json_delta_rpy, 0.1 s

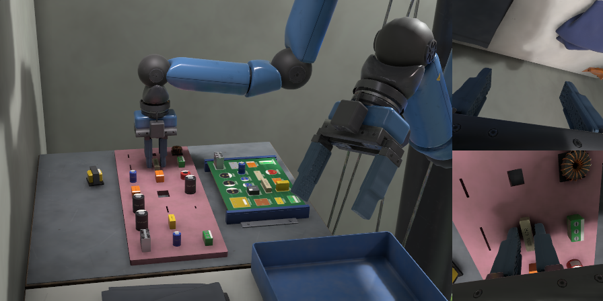R 460 -366 28, 0 0 -100, -93 37 0, 22. L 607 379 315, 65 20 -73, -7 98 20, 94. Base. Camera 1129 908 700, -52 -75 -41, -83 55 3

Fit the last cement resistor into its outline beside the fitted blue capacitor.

{"right": {"grip": 0.09}}
